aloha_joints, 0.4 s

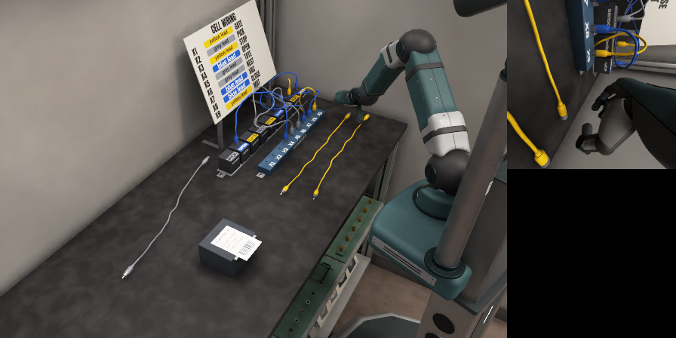R joints 29 48 98 -24 -62, 647 -356 59, 20 -72 -67, 96 27 0, 17, tips 17 25 107, 17 69 108, 6 44 74. Torso joints 659. Base. Camera -303 957 1027, 59 -51 -63, -66 -76 0
[0.512, 0.832, 1.718, -0.414, -1.080, 0.17, 0.017, 0.025, 0.107, 0.017, 0.069, 0.108, 0.006, 0.044, 0.074, 0.659, 0.000, 0.000, 0.000]

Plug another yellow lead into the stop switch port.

[0.519, 0.866, 1.695, -0.424, -1.080, 0.18, 0.017, 0.025, 0.107, 0.017, 0.070, 0.108, 0.007, 0.044, 0.074, 0.659, 0.000, 0.000, 0.000]
